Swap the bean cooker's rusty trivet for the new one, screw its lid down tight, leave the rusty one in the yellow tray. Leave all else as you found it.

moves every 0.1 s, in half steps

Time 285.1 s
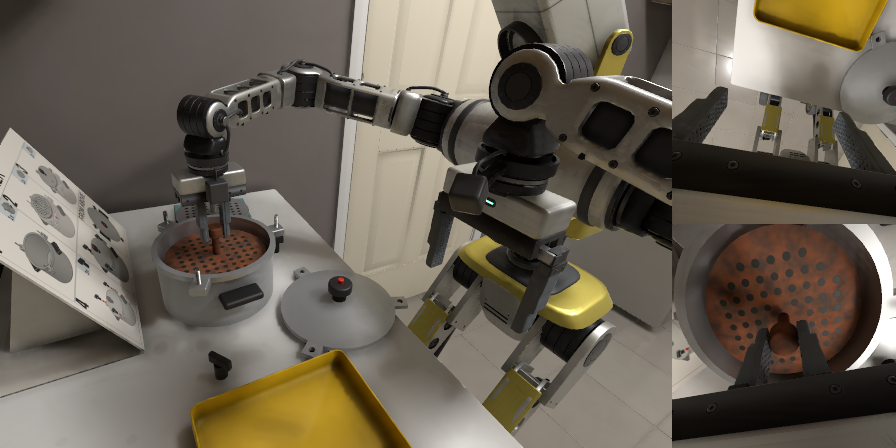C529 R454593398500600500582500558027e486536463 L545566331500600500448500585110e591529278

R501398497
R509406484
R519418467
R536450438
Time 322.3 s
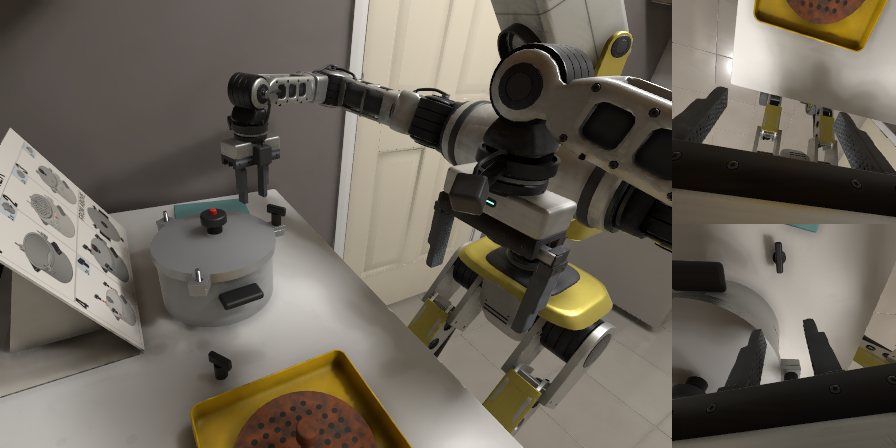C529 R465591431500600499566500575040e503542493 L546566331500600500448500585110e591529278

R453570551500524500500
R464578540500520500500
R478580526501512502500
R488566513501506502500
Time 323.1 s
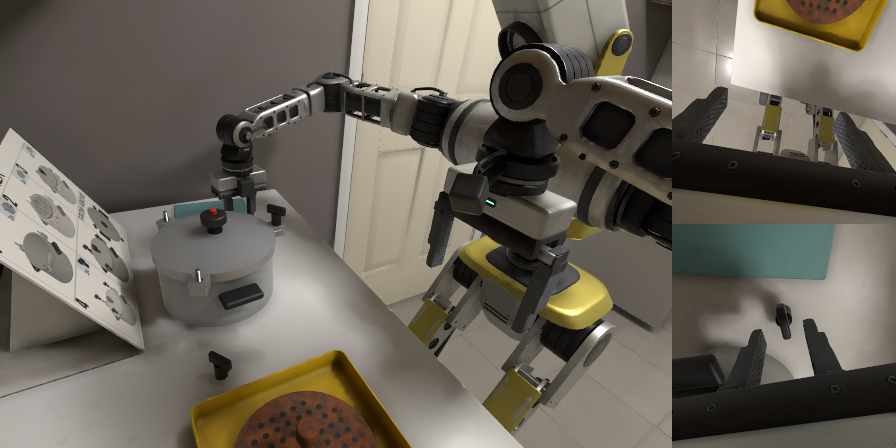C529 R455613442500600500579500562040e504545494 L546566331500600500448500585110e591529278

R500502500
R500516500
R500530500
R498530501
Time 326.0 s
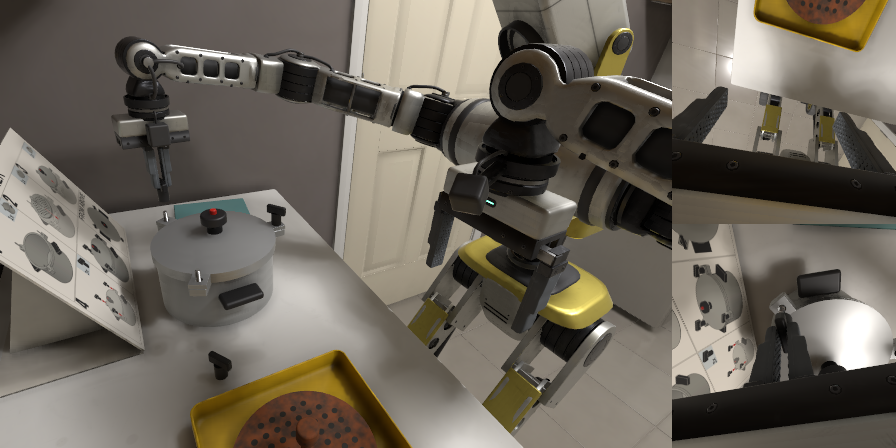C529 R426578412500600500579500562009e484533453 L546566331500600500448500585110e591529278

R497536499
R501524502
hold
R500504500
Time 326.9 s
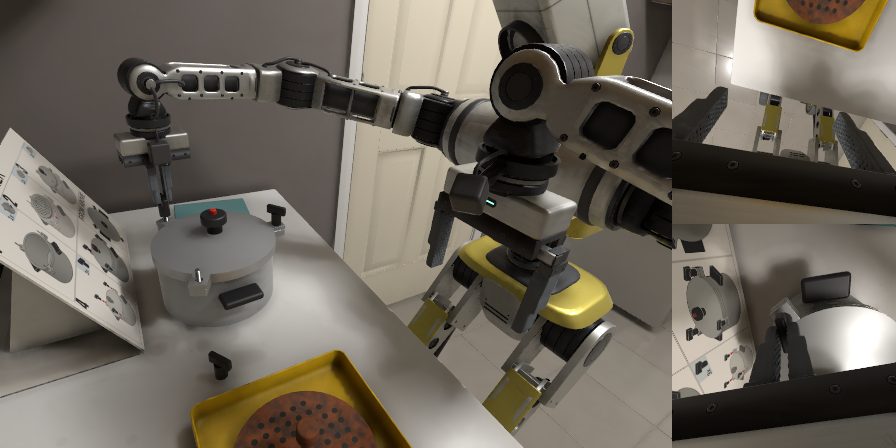C529 R426586412500600500579500562009e484536454 L546566331500600500448500585110e591529278

R500514500500508500500
R500510500500546500500
R500504500500588500500
R500504500500610500500e500496500
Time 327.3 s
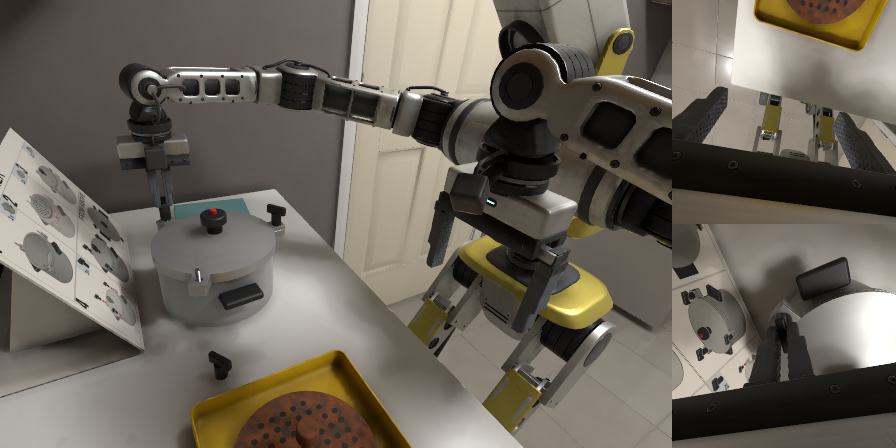C529 R426588412500600500594500533009e484536454 L546566331500600500448500585110e591529278

R500504500500606500536
R500504500500568500500
R500502500500526500500
hold
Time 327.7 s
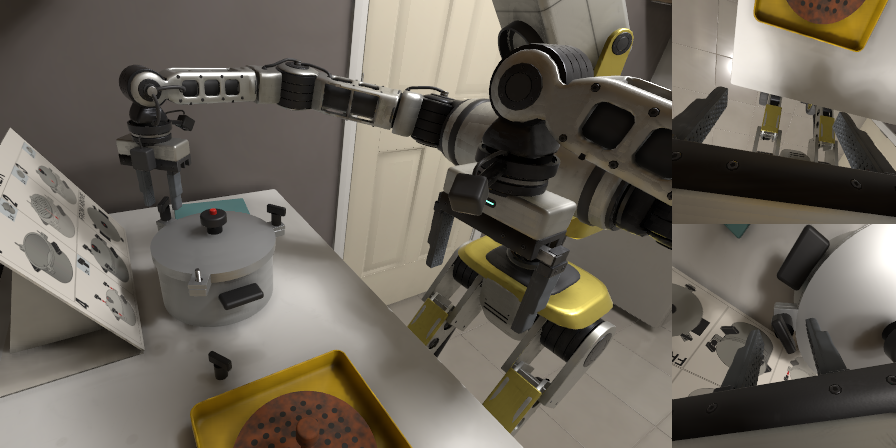C529 R426588412500600500598500483045e484536455 L546566331500600500448500585110e591529278

R501498504500498500500
R514498520500492500500
R527498536500486500500
R533498534500482500500
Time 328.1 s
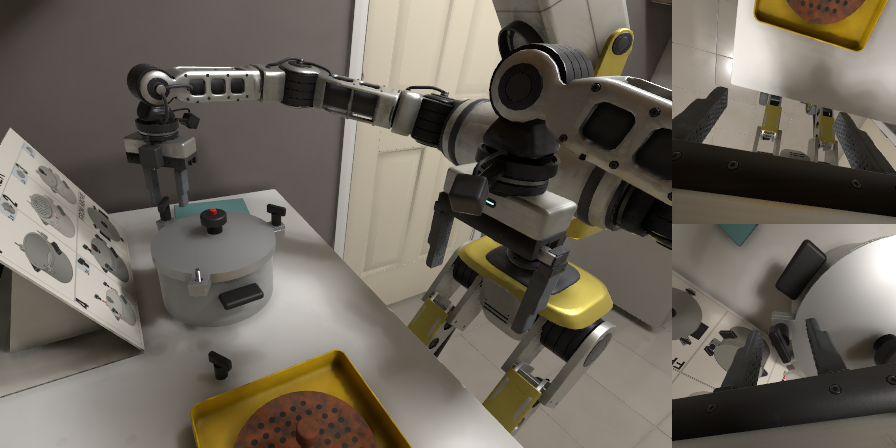C529 R429588416500600500599500488045e485536461 L546566331500600500448500585110e591529278

R536500520500480500500
R542500496500482500500
R542500477499482498500
R523500450499482498500
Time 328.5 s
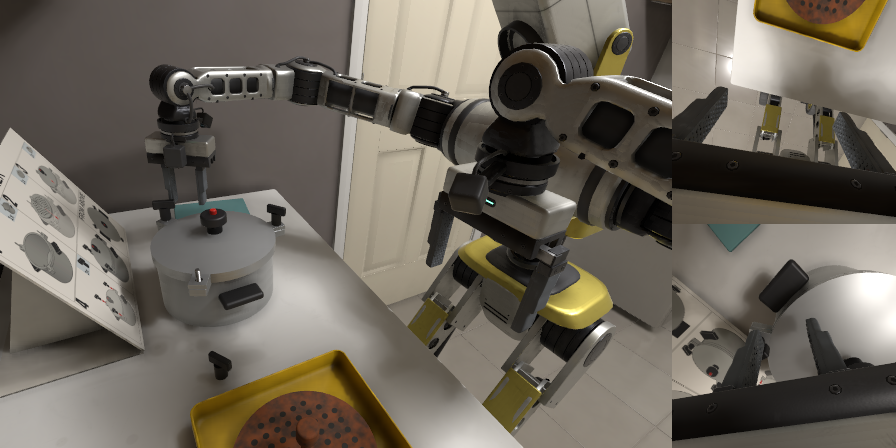C529 R437588416499600500600501502045e488536468 L546566331500600500448500585110e591529278

R500500435499482498500e484490448
R483500446500480500500
R468498474500480500500
R456500502500482500500
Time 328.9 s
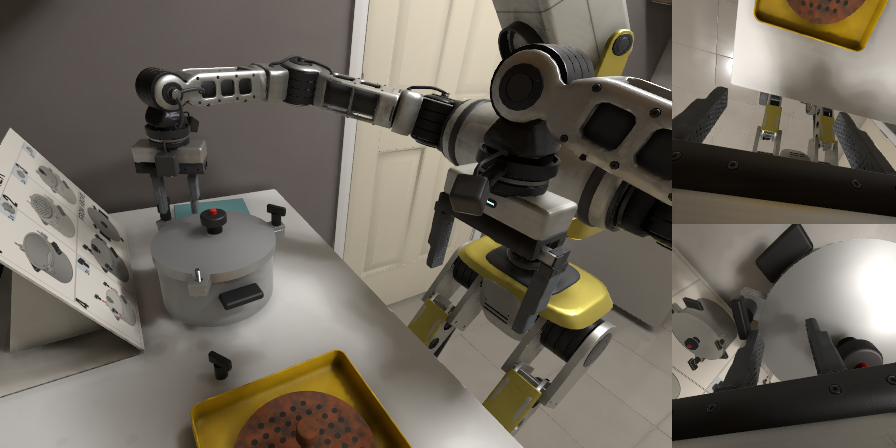C529 R434588407500600500599500516044e485535458 L546566331500600500448500585110e591529278

R451500524498482501500
R464500551498482501500
R485502571501482502500
R504502565501482502500
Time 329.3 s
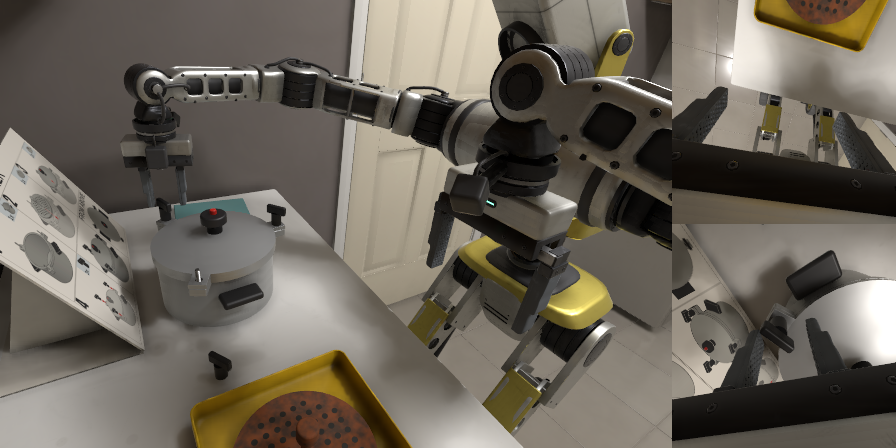C529 R427588416500600500596500529045e485536459 L546566331500600500448500585110e591529278

R523500542500482500500
R540500514502482499500
R550500495502482499500
R542500466500482500500
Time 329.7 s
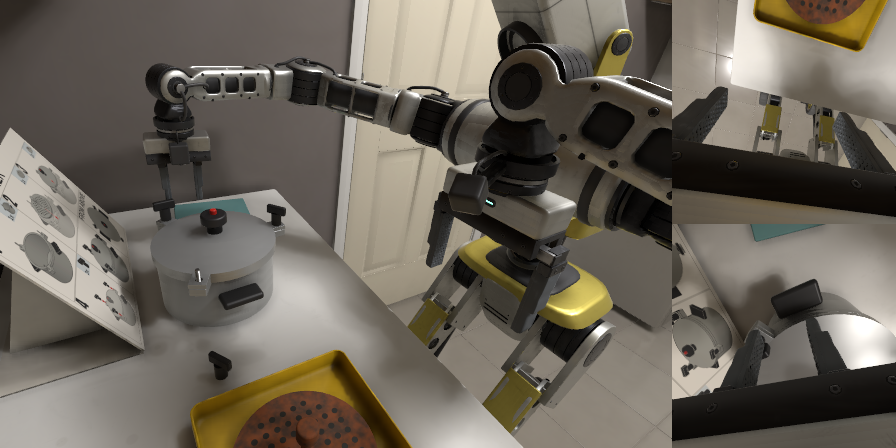C529 R434588420500600500591500542045e488536468 L545566331500600500448500585110e591529278

R525500443500482500500
R503500443499482498500
R483500462499482498500
R461500483500482500500
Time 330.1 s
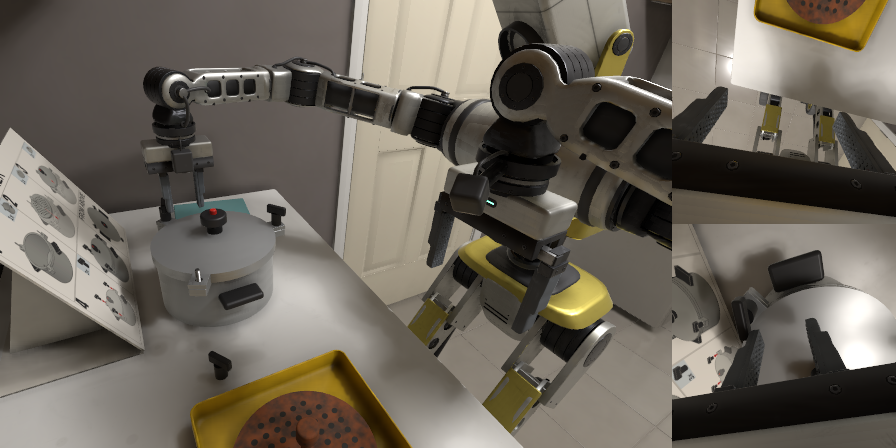C529 R436588411500600500585500553044e486536462 L546566331500600500448500585110e591529278

R446500500500480500500
R445500530498480501500
R458500557498482501500
R479500562501484502500
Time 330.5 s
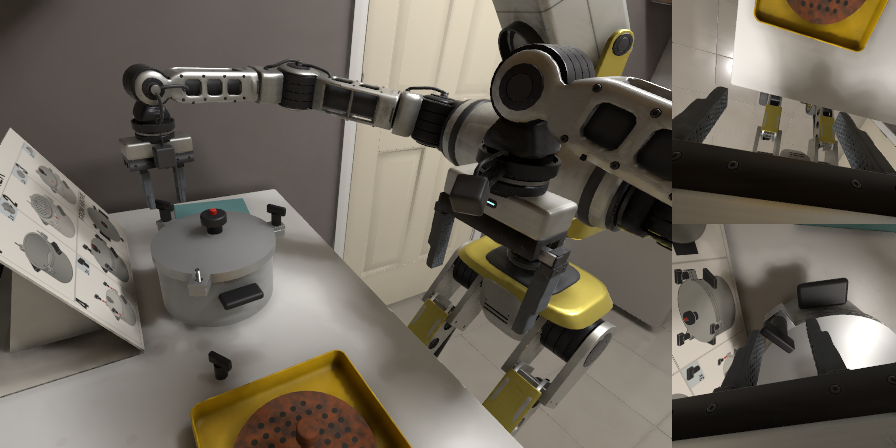C529 R426588416500600500576500565045e485537457 L546566331500600500448500585110e591529278

R503500546501482502500
R529500529500482500500
R547500516500482500500
R552500486500482500500e514492535
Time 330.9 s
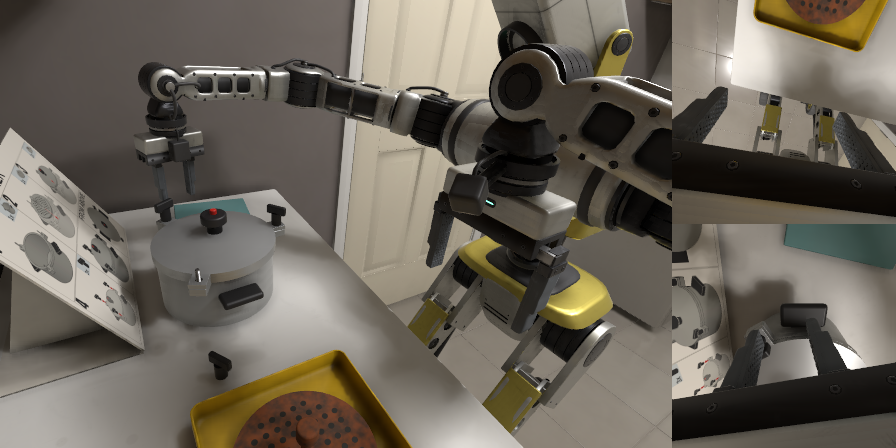C529 R430588423500600500567500574045e487537467 L545566331500600500448500585110e591529278

R546500458500482500500
R525500449501482497500
R500500457499482498500
R470500469500482500500
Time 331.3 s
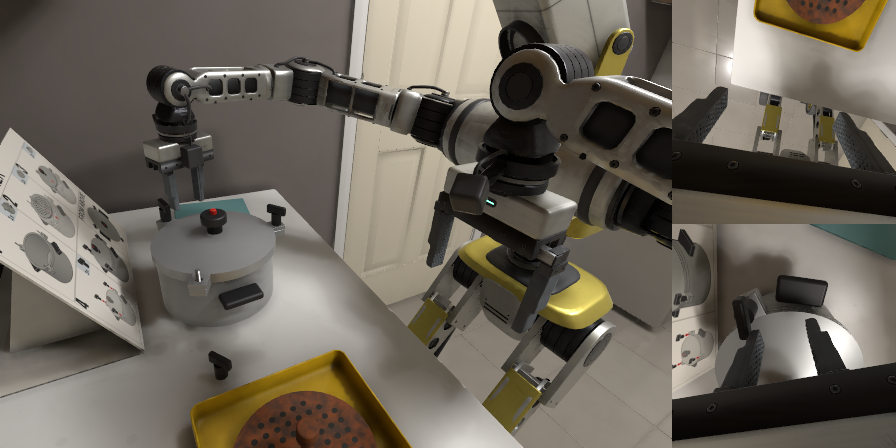C529 R436588416500600500558500581044e487536465 L546566331500600500448500585110e591529278

R450500481500480500500
R441500513500480500500
R446500537498484501500
R474502515499492503500
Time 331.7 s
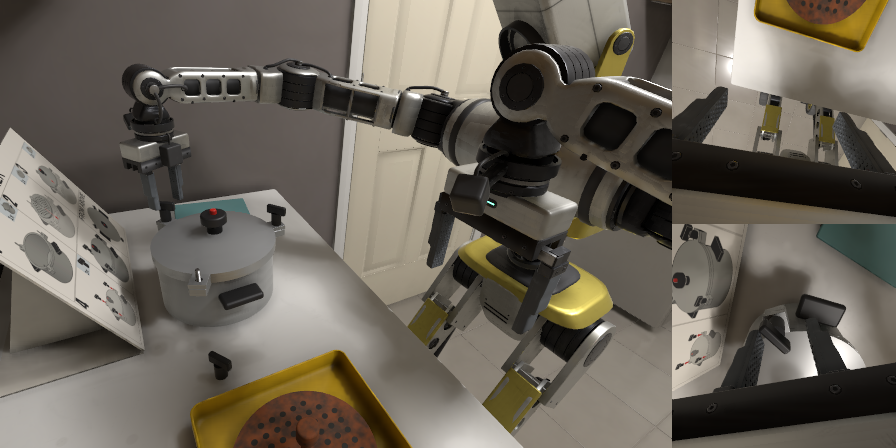C529 R425588416501600500545500589045e484537456 L546566331500600500448500585110e591529278

R505502474
R513500469
R506500487500500500500
hold
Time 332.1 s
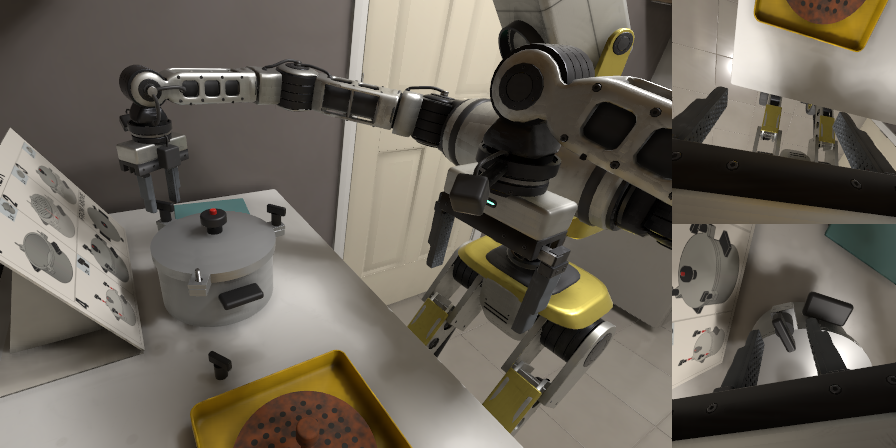C529 R426588412500600500544500590045e484537455 L546566331500600500448500585110e591529278

R500500500500500500460
R500500500500500500460
R500500500500500500460
R500500500500500500487
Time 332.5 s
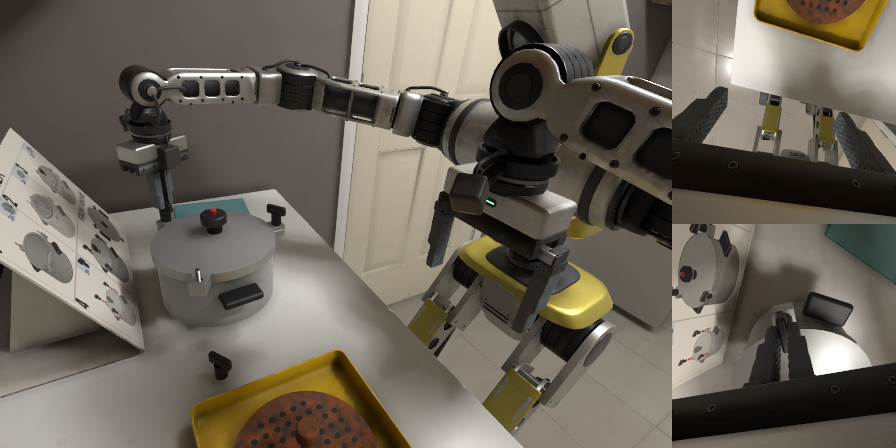C529 R426589412500600500544500590009e484537455 L546566331500600500448500585110e591529278

R500502500500502500500
R500506500500516500500
R500510500500536500500
R500510500500568500500
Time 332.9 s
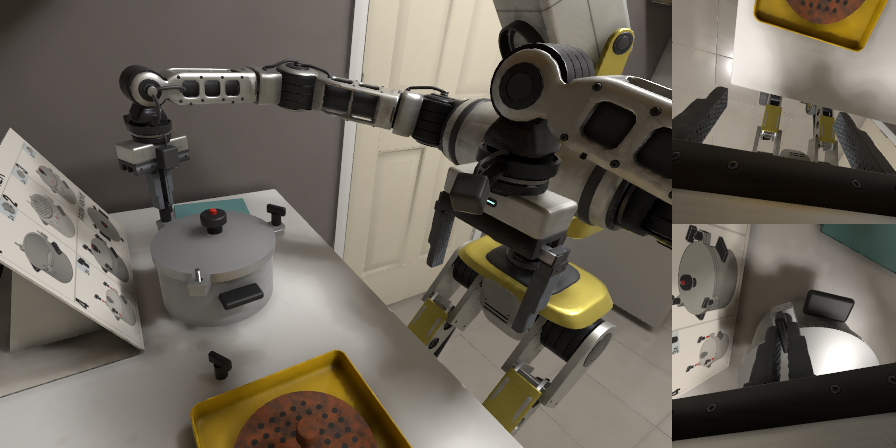C529 R426589412500600500555500584009e484537455 L546566331500600500448500585110e591529278

R500510500500594500500
R500510500500598500500
R500510500500590500500
R500510500499576498500
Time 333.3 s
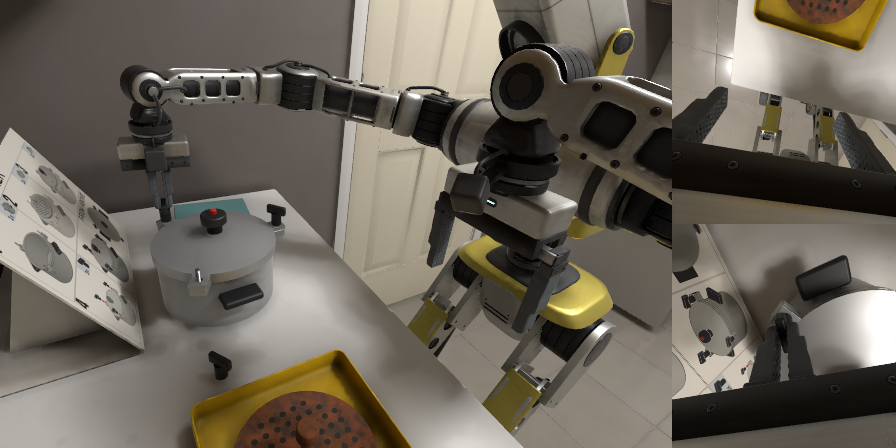C529 R426589412499600500594501533009e484537455 L546566331500600500448500585110e591529278

R500510500501564497500e500496496
R500510500499554498500
R500510500500546500500
R500510500500530500500
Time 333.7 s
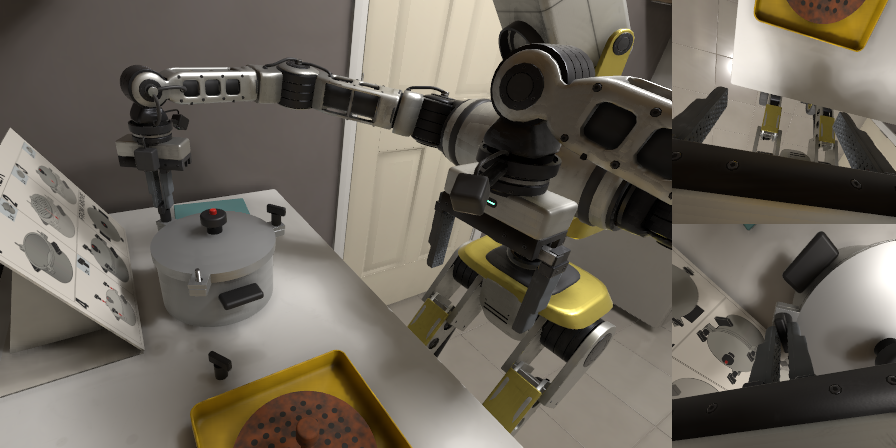C529 R426589412499600500600501497010e484536455 L546566331500600500448500585110e591529278

hold
R500510500
hold
R500510500499506498539
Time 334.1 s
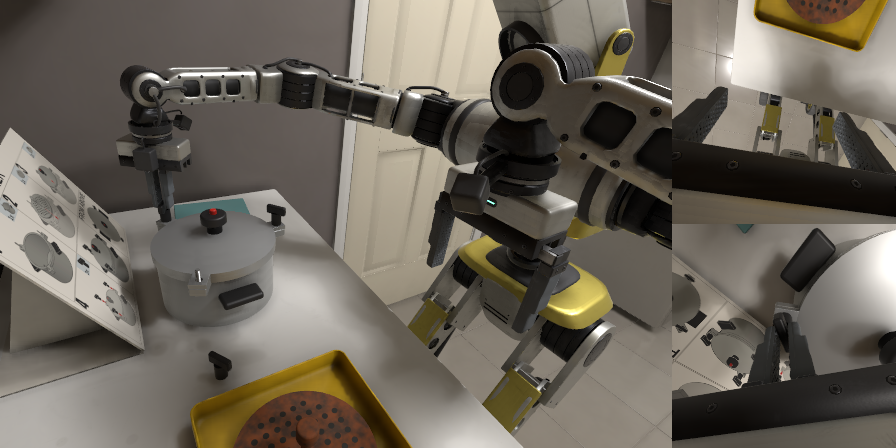C529 R426589412499600500600501493013e484536455 L546566331500600500448500585110e591529278

hold
hold
hold
R500496500500502500490
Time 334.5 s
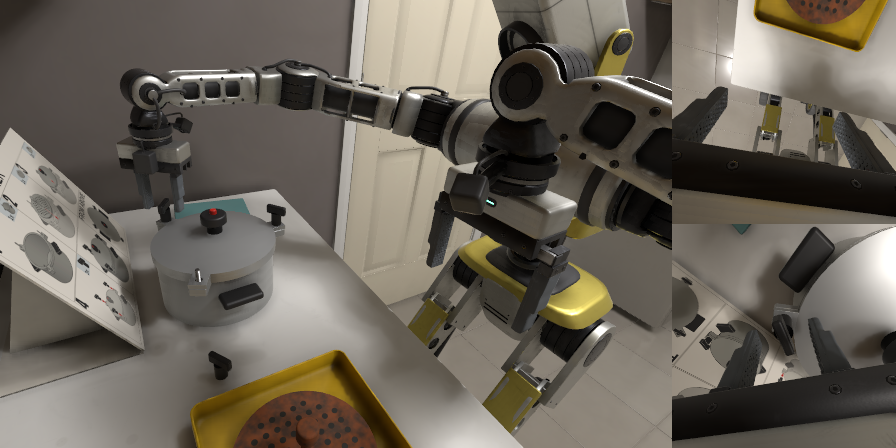C529 R426590412500600500600500490050e484536455 L546566331500600500448500585110e591529278

R500476500
R501456497
R510448483500492500500
R521456466500482500500
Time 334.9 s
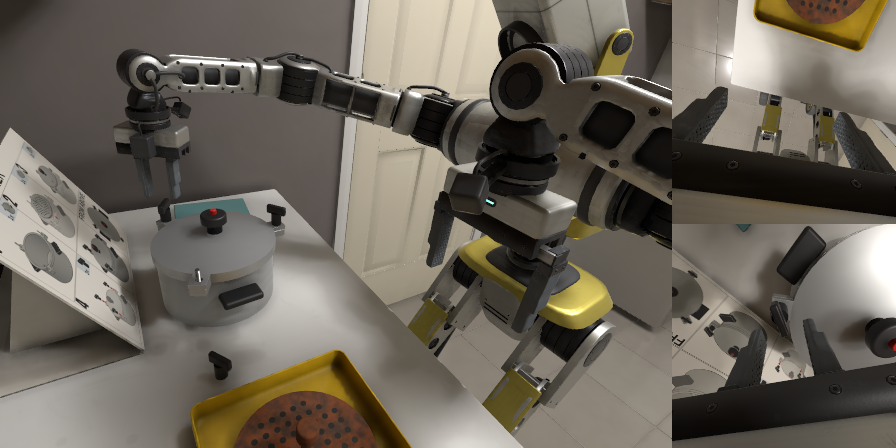C529 R427581410500600500600500494040e484533454 L546566331500600500448500585110e591529278

R537478440500468500500
R549500423500458500500
R556510413500452500500
R557510411500452500500
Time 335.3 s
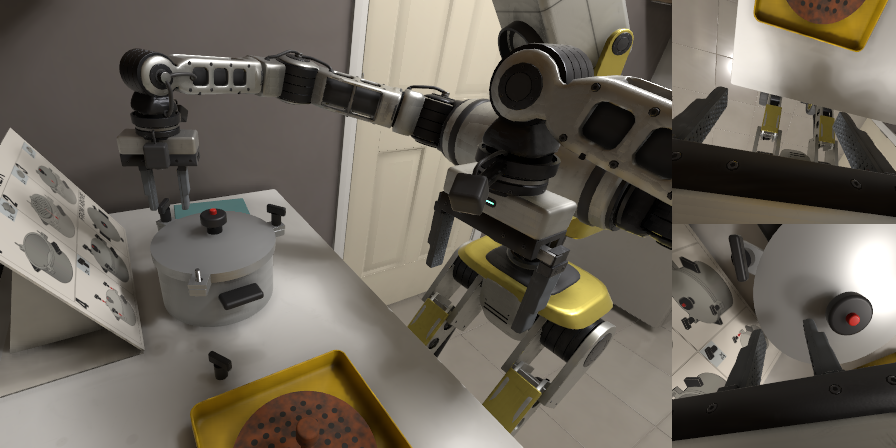C529 R436580396500600500598500520040e484532450 L546566331500600500448500585110e591529278

R556510409500452500500
R556512409500452500500
R557512411500452500500e500496446
R557512411499452498500
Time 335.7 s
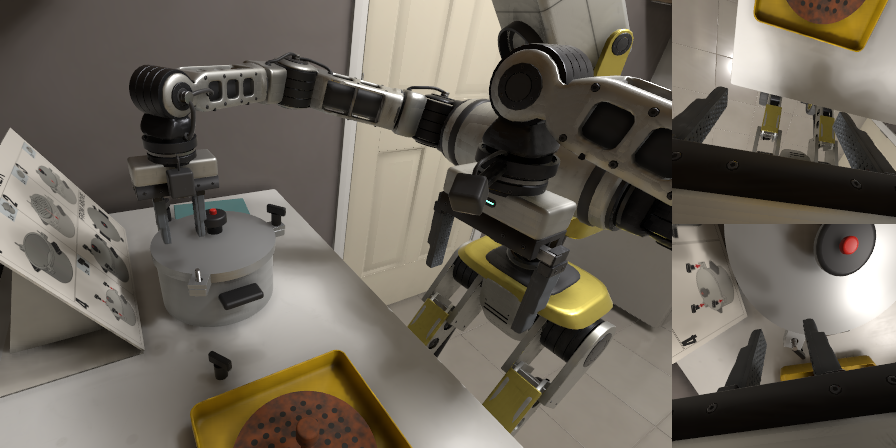C529 R449583376500600500584500554040e484532439 L546566331500600500448500585110e591529278

R555516411499452498500
R554528414500454500500
R551544422500458500500
R546562430500462500500
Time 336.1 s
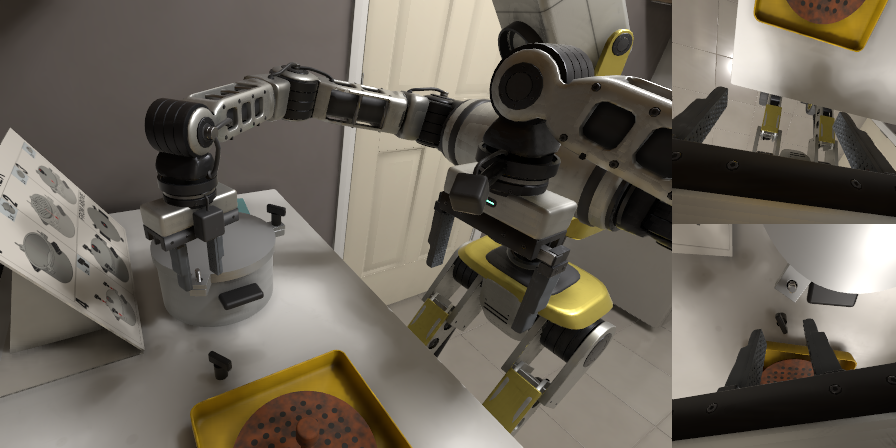C529 R462590356500600501559499581040e485534426 L546566331500600500448500585110e591529278

R534578444498470501500
R527590459498478501500
R515592477500488500500
R508582488500494500500
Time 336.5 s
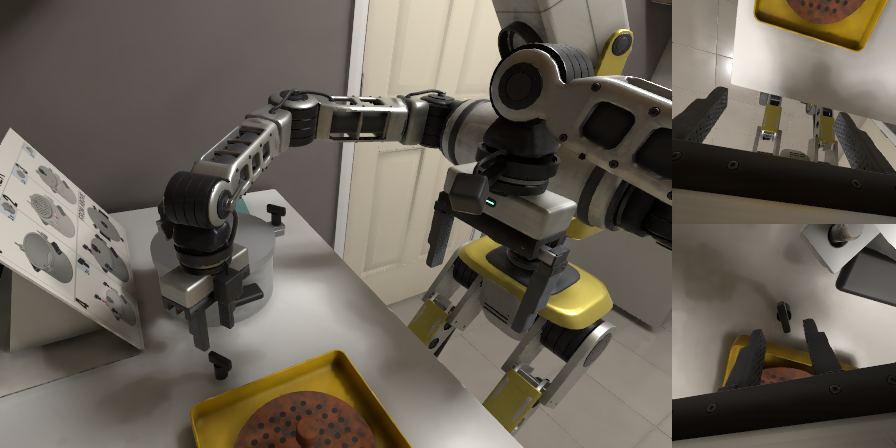C529 R466607349500600501547499588040e486544417 L546566331500600500448500585110e591529278

R502550495
hold
hold
hold
hold
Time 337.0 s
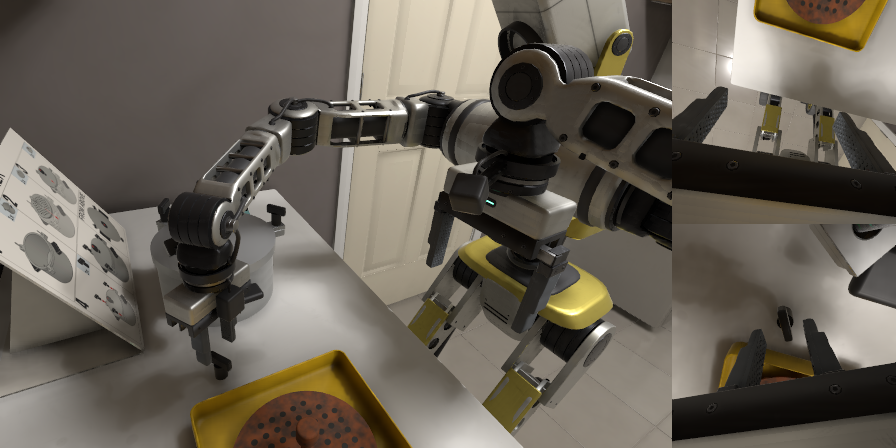C529 R467613348500600500546500589040e487547416 L546566331500600500448500585110e591529278

R503516501
R503530501500502500500
R503532501
R502524499
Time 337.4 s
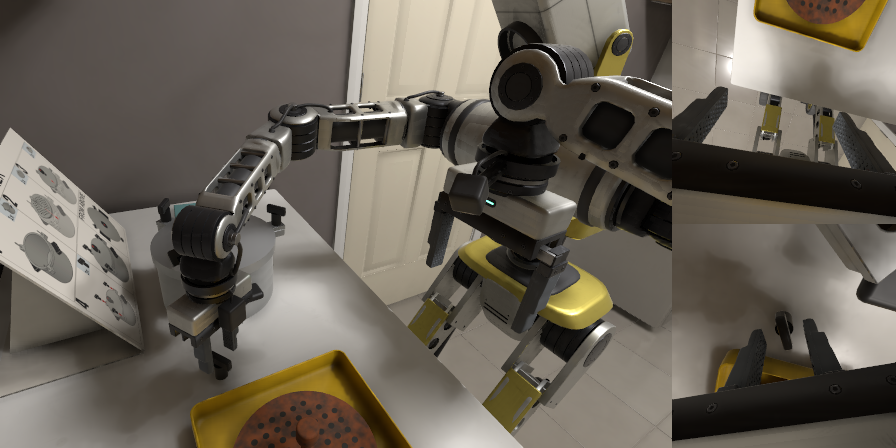C529 R467618348500600500547500588040e487549416 L546566331500600500448500585110e591529278

hold
R500504500
hold
R500500500500500500460
hold
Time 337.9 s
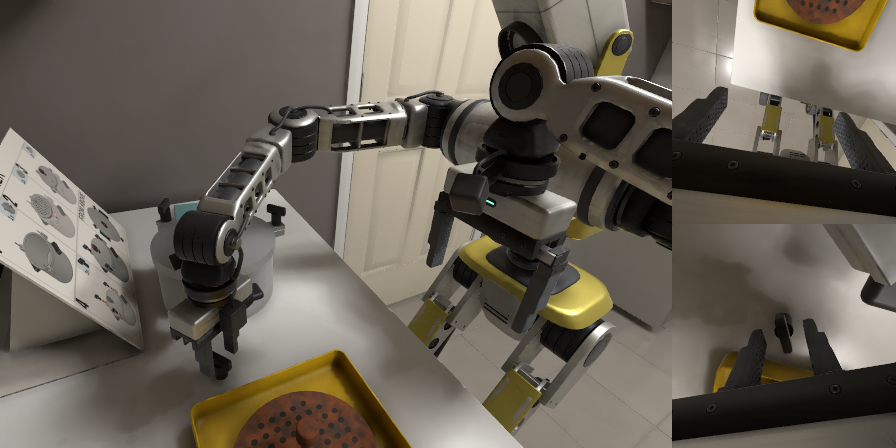C529 R467619348500600500547500588040e487550416 L546566331500600500448500585110e591529278

hold
hold
hold
hold
R498484501
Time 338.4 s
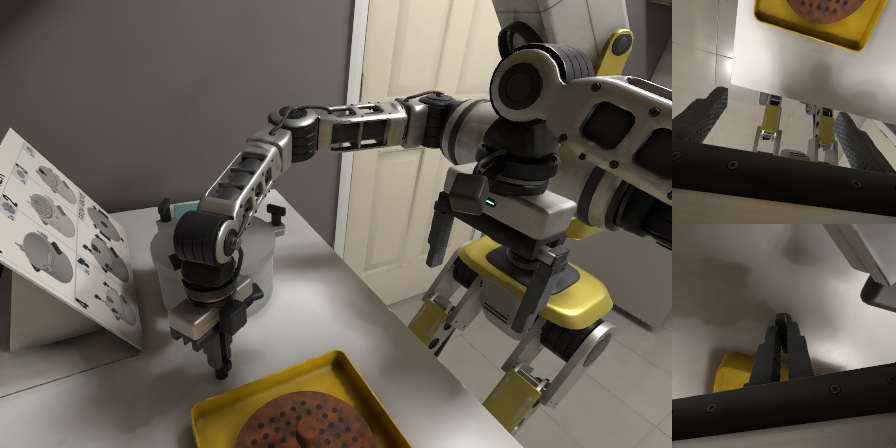C529 R467619348500600500547500588009e487550416 L546566331500600500448500585110e591529278

R498456501
R495428509
R488410520
R479402534
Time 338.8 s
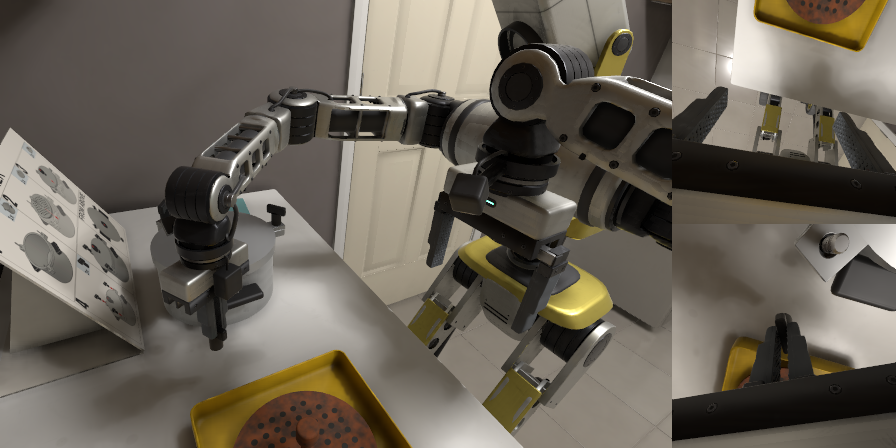C529 R465603351499600500547500588009e486543419 L546566331500600500448500585110e591529278

R473404545e493448542
R469408551e496448545
R468410554
R471424550
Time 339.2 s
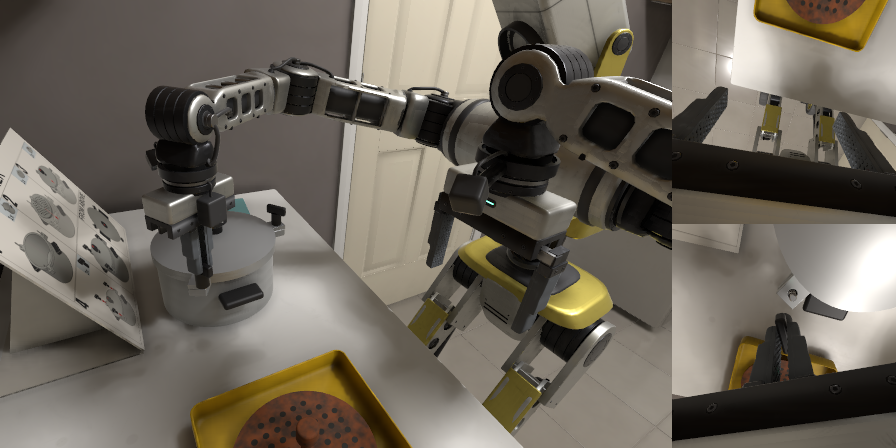C529 R459584362500600500547500588009e485533428 L546567331500600500448500585110e591529278

R476446542
R483480528
R491516514
R495534504
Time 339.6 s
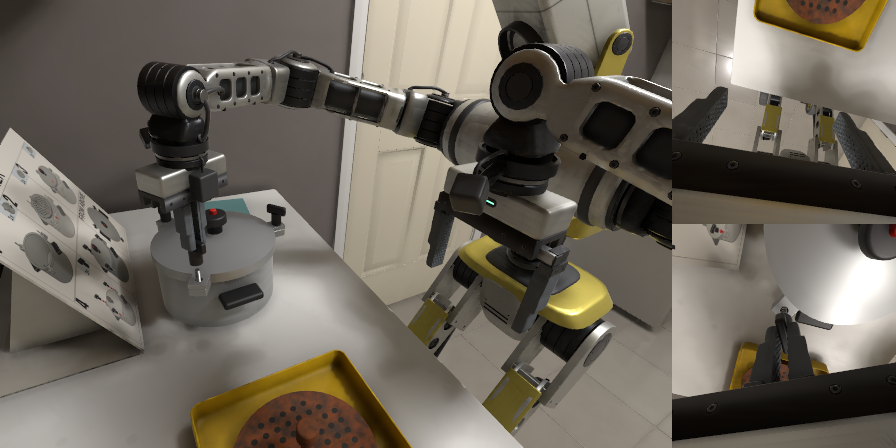C529 R456580367500600500547500588009e484531433 L546566331500600500448500585110e591529278

R498532501
R500518500
hold
hold
hold
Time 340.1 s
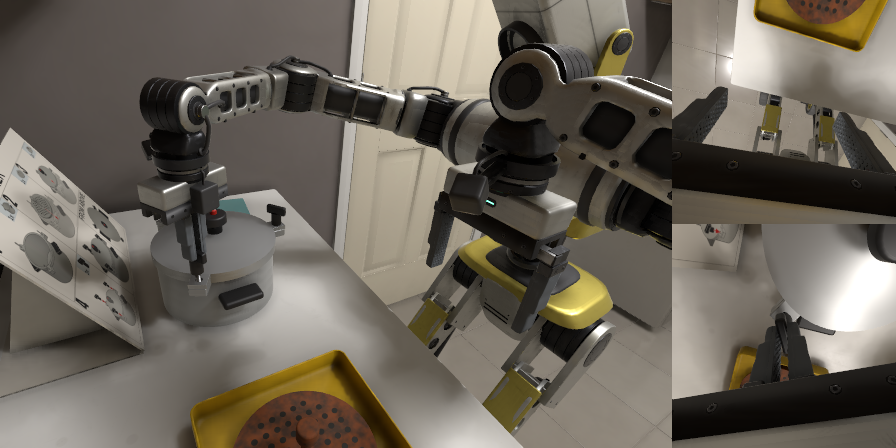C529 R455585367500600500547500588009e484533433 L546566331500600500448500585110e591529278

R500506500
R500514500
R500518500
R500514500500508500500
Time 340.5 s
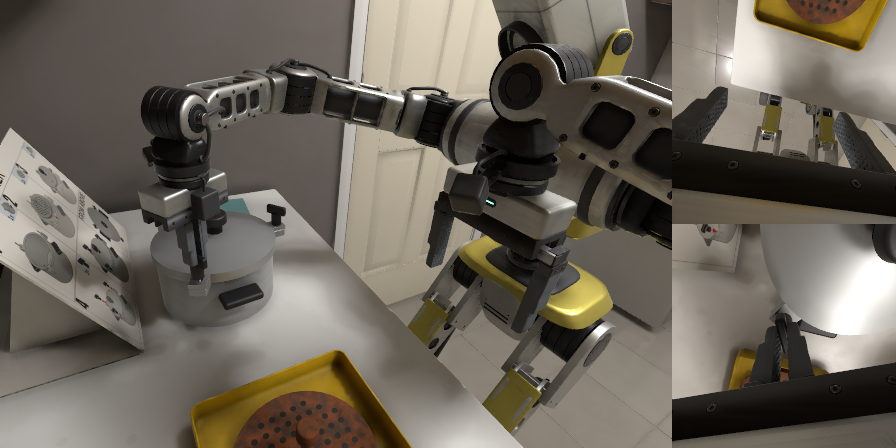C529 R455588367500600501548500588009e484534434 L546566331500600500448500585110e591529278

R500508500500546500500
R500504500500588500500
R500504500500610500500
R500504500500606500536
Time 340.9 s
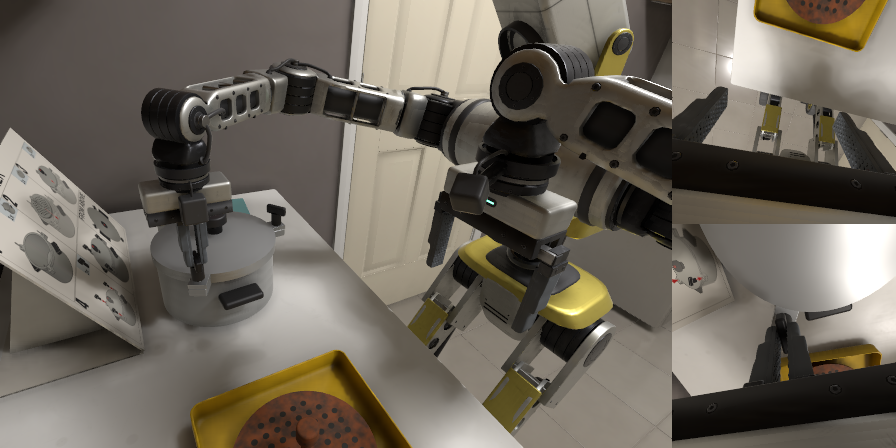C529 R456588367500600500590500543011e484534434 L546566331500600500448500585110e591529278

R500504500500568500500
hold
hold
R501498504
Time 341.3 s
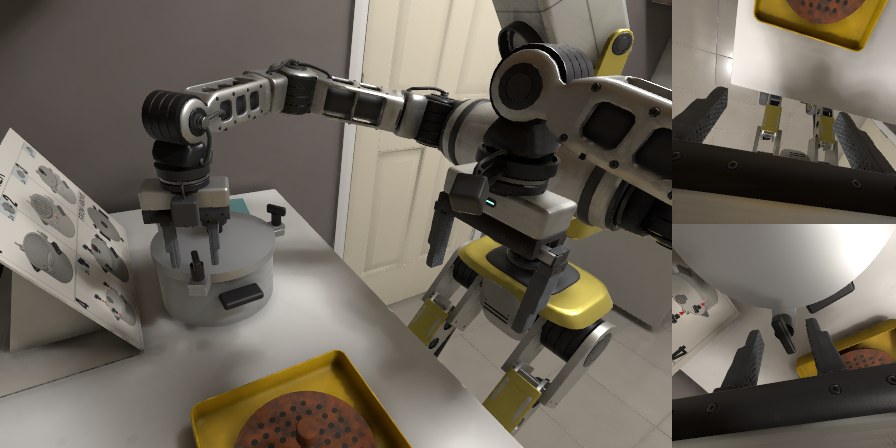C529 R456588367500600500597500524045e484534434 L546566331500600500448500585110e591529278

R504498522500492500500
R509498544500486500500
R516498545500482500500
R524500533500482500500
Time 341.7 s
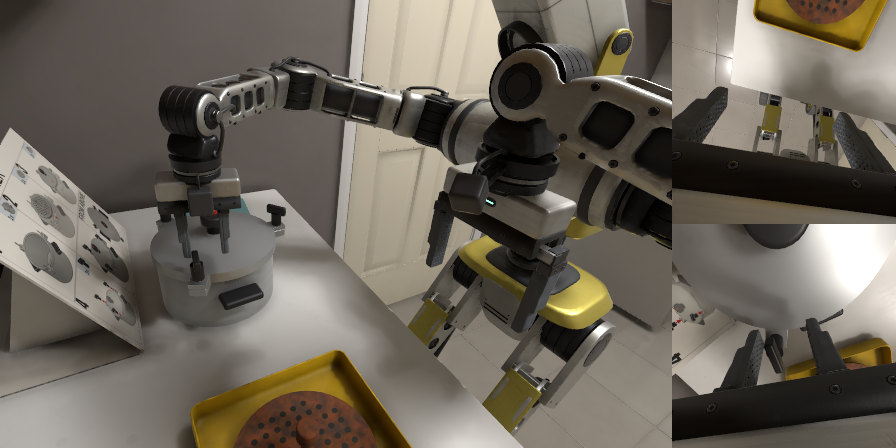C529 R458588375500600500594500534045e483534442 L546566331500600500448500585110e591529278

R539500512500482500500
R550500495500482500500e502492510
R542498466500480500500e501488476
R525500443500480500500
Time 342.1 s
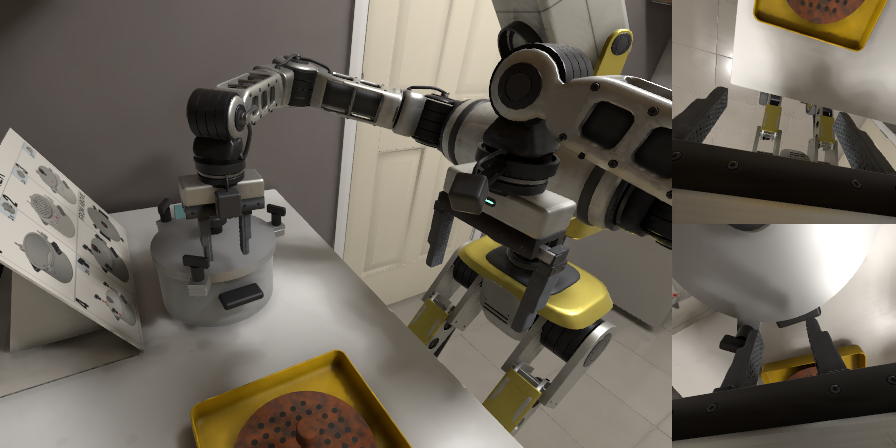C529 R466588372499600500588501547045e484532444 L546566331500600500448500585110e591529278

R503500443499482498500
R483500464499482498500
R462500485500482500500
R447500502500482500500
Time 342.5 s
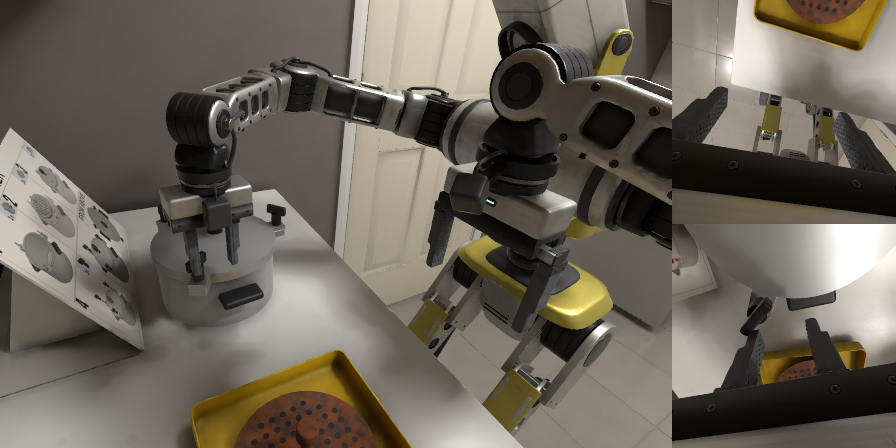C529 R462588365500600500581500558044e484533434 L546566331500600500448500585110e591529278

R445500530500482500500
R456500558498482501500
R478502563499482503500
R503500546501482502500
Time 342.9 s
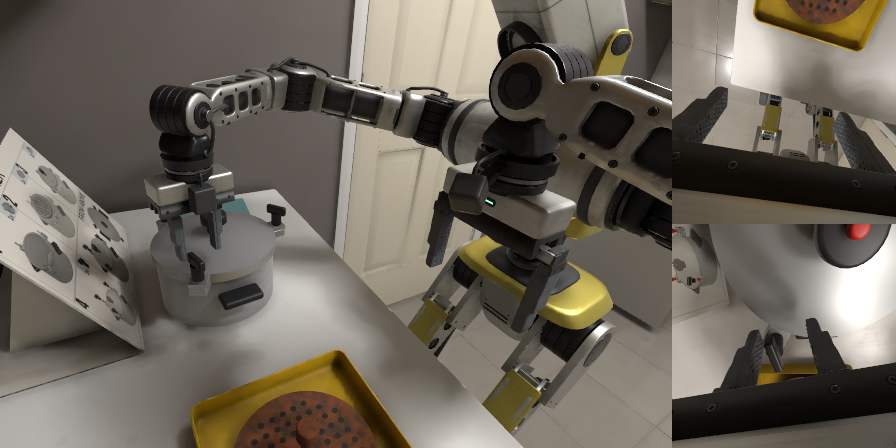C529 R455588375500600499572501569045e483534441 L545566331500600500448500585110e591529278

R531500529503482501500
R547500516502482499500
R552500486499482498500
R545500456500482500500
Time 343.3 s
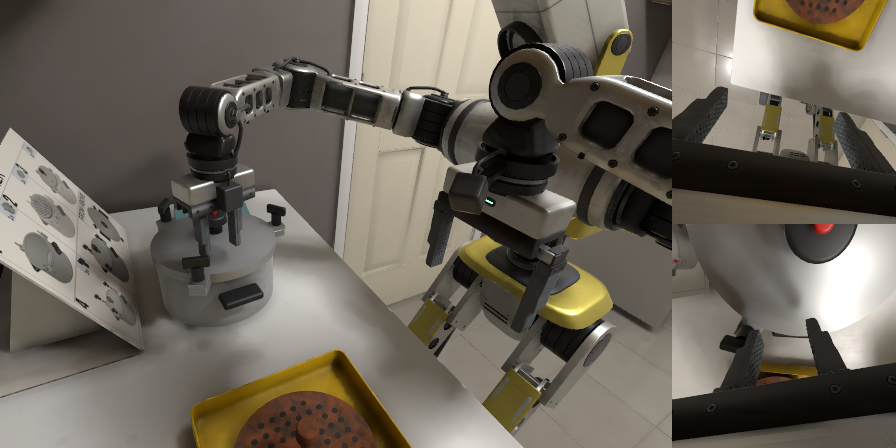C529 R463588376500600500563501578045e483534446 L545566331500600500448500585110e591529278

R527500448500480500500
R501500459499482498500
R471500471499482498500
R449500479500482500500
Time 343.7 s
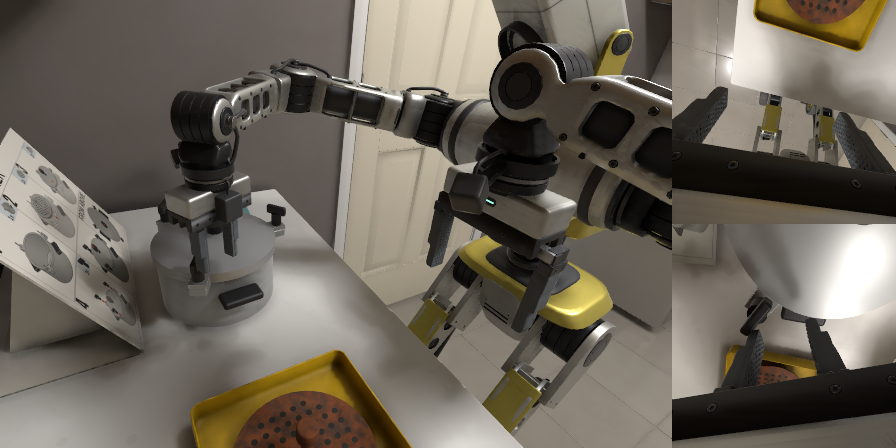C529 R462588368500600500551500586044e483534438 L546566331500600500448500585110e591529278

R438500507500482500500
R437500536498482501500
R455500550499482503500
R485502545501482502500
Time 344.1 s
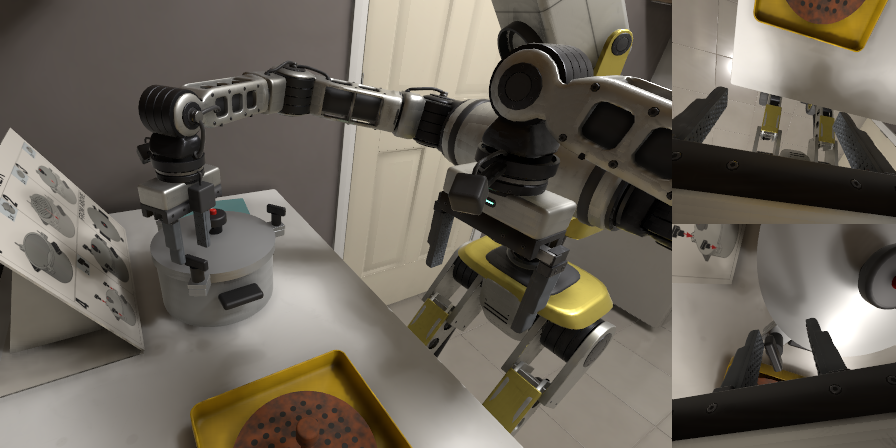C529 R452588375500600500539500592045e483535439 L545566331500600500448500585110e591529278

R515500539500482500500
R537500533500482500500e501494547
R554500506500482500500e501492525
R560500478502482499500e501494497
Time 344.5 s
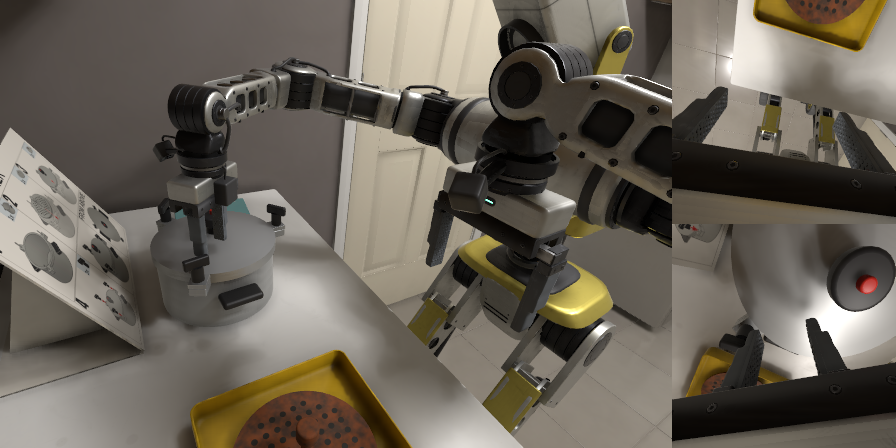C529 R460588379499600500527501596045e483535447 L545566331500600500448500585110e591528278

R544500463502480499500e500498478
R515500462500482500500e499496466
R484500459499482498500
R461500462499482498500
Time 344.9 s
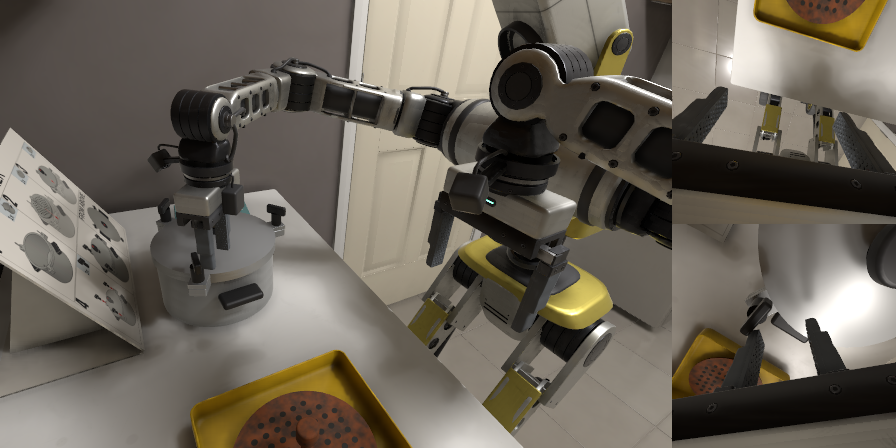C529 R461588371500600501513499599044e483534440 L546566331500600500448500585110e591529278

R441500487499482498500
R433500511498482501500
R469500504
R517502478
